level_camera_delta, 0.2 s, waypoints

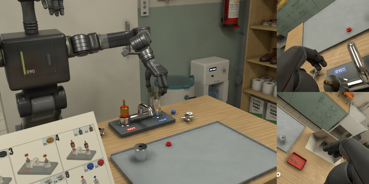R -282 62 1002, 0 100 -1, 47 0 -88, 96, tips 15 -12 123, 21 106 124, 4 106 125, -13 107 122, -28 104 102. L 57 415 1141, 0 100 0, -67 0 75, 53, tips 15 -13 124, 24 -81 125, 6 -81 125, -10 -42 59, -22 -40 54. Camera 1402, -1 34 94, 100 4 0

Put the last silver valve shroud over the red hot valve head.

R499500500500500500500 L491485465500506500501t500501500i500500500m500500500r500503504l501501504
